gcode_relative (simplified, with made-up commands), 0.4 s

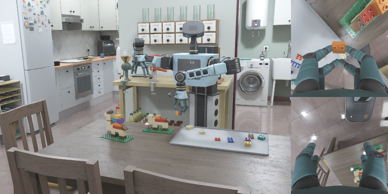R 292 -319 334, 0 0 -100, 0 100 0, 112, tips 19 -66 131, 19 66 131, -19 66 131, -19 -66 131. L 424 153 137, 0 1 -100, -38 -93 0, 24, tips 18 18 130, 19 -22 131, -19 -5 126, -19 4 126. Camera 1879 1183 609, -72 -66 -21, -67 74 -2

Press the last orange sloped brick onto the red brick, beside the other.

T1 G91 G1 X0.0 Y-0.4 Z-0.1
T2 G91 G1 X30.1 Y-54.4 Z5.7 A0.3 B0.0 C-25.2 S9.4
